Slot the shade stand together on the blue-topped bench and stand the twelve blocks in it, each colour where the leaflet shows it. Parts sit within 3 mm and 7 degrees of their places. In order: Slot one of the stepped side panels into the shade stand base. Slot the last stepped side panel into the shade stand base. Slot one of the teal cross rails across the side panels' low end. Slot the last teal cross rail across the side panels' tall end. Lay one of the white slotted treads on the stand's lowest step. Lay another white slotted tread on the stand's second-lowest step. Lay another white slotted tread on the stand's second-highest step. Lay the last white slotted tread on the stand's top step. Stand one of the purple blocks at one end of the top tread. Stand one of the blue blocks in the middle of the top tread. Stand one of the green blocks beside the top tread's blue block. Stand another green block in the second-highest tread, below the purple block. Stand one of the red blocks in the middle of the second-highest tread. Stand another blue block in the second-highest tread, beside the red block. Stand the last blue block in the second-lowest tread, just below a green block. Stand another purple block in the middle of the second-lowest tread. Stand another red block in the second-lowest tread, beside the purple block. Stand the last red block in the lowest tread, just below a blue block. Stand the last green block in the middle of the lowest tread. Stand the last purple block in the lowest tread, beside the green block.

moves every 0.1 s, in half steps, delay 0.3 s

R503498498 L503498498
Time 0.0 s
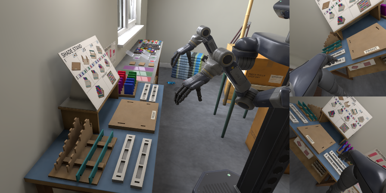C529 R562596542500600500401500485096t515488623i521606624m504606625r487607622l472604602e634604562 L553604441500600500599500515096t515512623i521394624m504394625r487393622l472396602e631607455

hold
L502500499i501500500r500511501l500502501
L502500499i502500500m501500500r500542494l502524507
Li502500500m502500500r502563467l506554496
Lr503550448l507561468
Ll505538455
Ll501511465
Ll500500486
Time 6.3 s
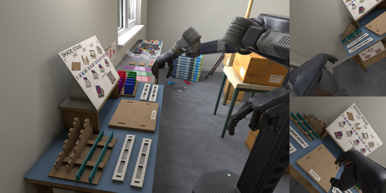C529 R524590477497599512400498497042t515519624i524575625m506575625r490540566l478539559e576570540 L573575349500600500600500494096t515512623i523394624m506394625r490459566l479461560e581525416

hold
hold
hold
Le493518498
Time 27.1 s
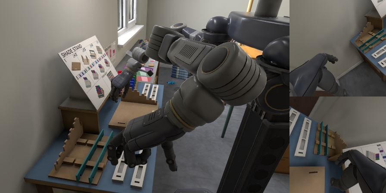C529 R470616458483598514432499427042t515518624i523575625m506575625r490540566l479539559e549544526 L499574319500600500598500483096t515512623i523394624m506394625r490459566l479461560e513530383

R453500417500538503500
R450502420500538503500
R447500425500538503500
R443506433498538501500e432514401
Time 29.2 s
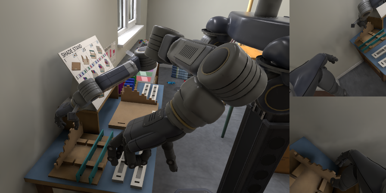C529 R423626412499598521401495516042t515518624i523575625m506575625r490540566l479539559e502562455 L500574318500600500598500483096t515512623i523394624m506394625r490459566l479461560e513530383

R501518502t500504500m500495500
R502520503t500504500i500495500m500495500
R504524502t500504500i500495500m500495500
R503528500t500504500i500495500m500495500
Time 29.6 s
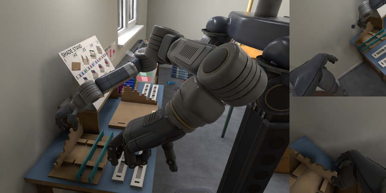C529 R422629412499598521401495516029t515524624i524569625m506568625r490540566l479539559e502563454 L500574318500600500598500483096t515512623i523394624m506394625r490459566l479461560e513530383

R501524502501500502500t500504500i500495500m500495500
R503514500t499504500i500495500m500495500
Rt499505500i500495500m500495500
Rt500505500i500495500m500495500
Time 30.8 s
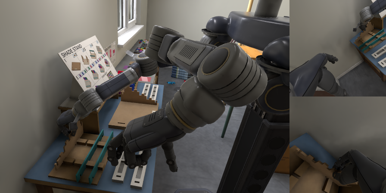C529 R422636412498598522401495516002t515537624i524553625m507553625r490540566l479539559e504567452 L500574318500600500598500483096t515512623i523394624m506394625r490459566l479461560e513530383

Rt506539477l500500498
Ri496479490r500500497l500500498
Rl500500498
R502496503r499500497l500501498
R504496505
hold
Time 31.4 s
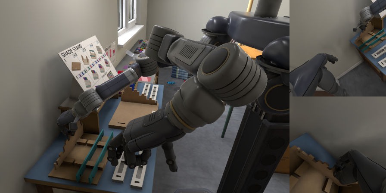C529 R422636412498598522401495516000t515539624i523553625m507553625r491540561l479539555e504567452 L500574318500600500598500483096t515512623i523394624m506394625r490459566l479461560e513530383

Rr500501498l500501499
hold
Rr500501499l501500500
Rl502498504
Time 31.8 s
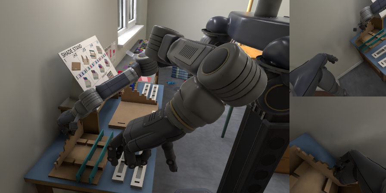C529 R422636412498598522401494516000t515539624i523553625m507553625r490540558l478540552e503567452 L500574318500600500598500483096t515512623i523394624m506394625r490459566l479461560e513530383

hold
Rl502498504
Rl502498503
Rl502497503
Rl502498503
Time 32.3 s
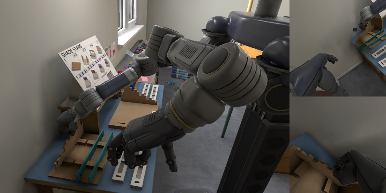C529 R422636412498598522401495516000t515539624i523553625m507553625r490541557l480539555e503567452 L500574318500600500598500483096t515512623i523394624m506394625r490459566l479461560e513530383

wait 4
Re505512496
Re508524497
Re511530494
Re512530493
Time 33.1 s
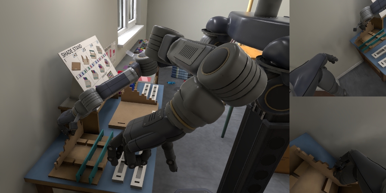C529 R422636412498598522401495516000t515539624i523553625m507553625r490541557l481536559e503567452 L500574318500600500598500483096t515512623i523394624m506394625r490459566l479461560e513530383

Re513530490
Re514530489
Re515528486
Re513524485
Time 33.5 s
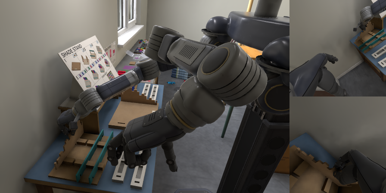C529 R422636412498598522401495516000t515539624i523553625m507553625r490541557l481536559e505572452 L499574318500600500598500483096t515512623i523394624m506394625r490459566l479461560e513530383

R503498500500500500500e515524483
R503498500e515524480
Re515520480
R504484502
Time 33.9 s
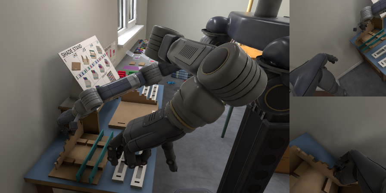C529 R422636412498598522401495516000t515539624i523553625m507553625r490541557l481536559e508579450 L500574318500600500598500483096t515512623i523394624m506394625r490459566l479461560e513530383

R504468499
R508456497500496500500
R517452489500492500500
R536456477500482500500
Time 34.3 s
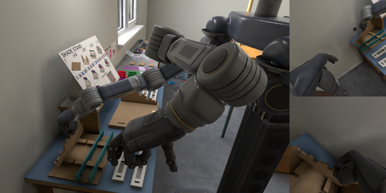C529 R423635412498598522401495516000t515539624i523553625m507553625r490541557l481536559e511583448 L499574318500600500598500483096t515512623i523394624m506394625r490459566l479461560e513530383

R558464467500470500500
R575472472500466500500
R584478480500464500500
R591484493502462499500
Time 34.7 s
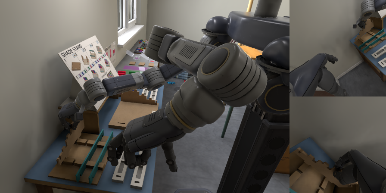C529 R428625408496598521400494505000t515539624i523553625m507553625r490541557l481536559e511584451 L499574318500600500598500483096t515512623i523394624m506394625r490459566l479461560e513530383

R592488504500462497500
R589490514500464497500
R587494523500464497500
R579498532502462499500e556536555
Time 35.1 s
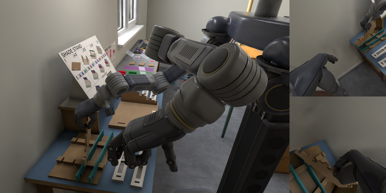C529 R446620404489598520403494478000t515539624i523553625m507553625r490541557l481536559e519594461 L500574318500600500598500483096t515512623i523394624m506394625r490459566l479461560e513530383

R569500540502462499500e557530554
R558502548500464497500e563528548
R549504553500464497500e566526542
R540508558499462498500e566520539
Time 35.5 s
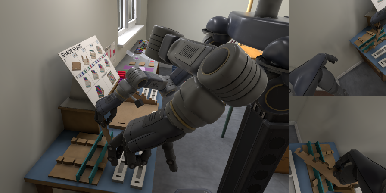C529 R463619410484597516413494452000t515539624i523553625m507553625r490541557l481536559e531603472 L500574318500600500598500483096t515512623i523394624m506394625r490459566l479461560e513530383

R535510561499462498500e563516535
R532510567502462499500
R529512569502464499500
R527514570499464498500
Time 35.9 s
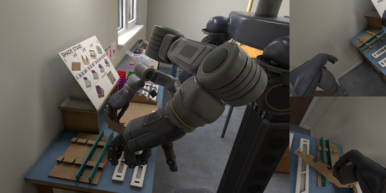C529 R472620420482598512427495432000t515539624i523553625m507553625r490541557l481536559e546609481 L500574319500600500598500483096t515512623i523394624m506394625r490459566l479461560e513530383

R525514572499462498500
R523510571502462499500
R518508572502464499500
R513504569502464499500
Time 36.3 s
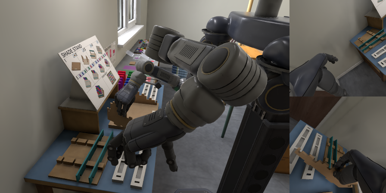C529 R479623437479598505452494412000t515539624i523553625m507553625r490541557l481536559e559612486 L500574319500600500598500483096t515512623i523394624m506394625r490459566l479461560e513530383

R508502565500466500500
R505506549500474500500e493478533
R502512532502484499500
R501508514502492499500
